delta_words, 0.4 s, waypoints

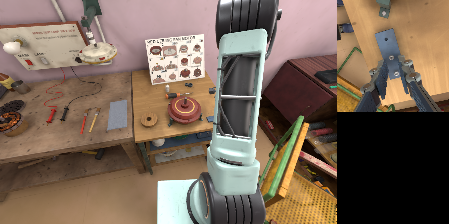R 292 615 481, 0 100 -1, -19 1 98, 21. Base. Camera 669, 0 78 62, 100 0 0

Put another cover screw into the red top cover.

R down 11 tipaway 0 B500500500
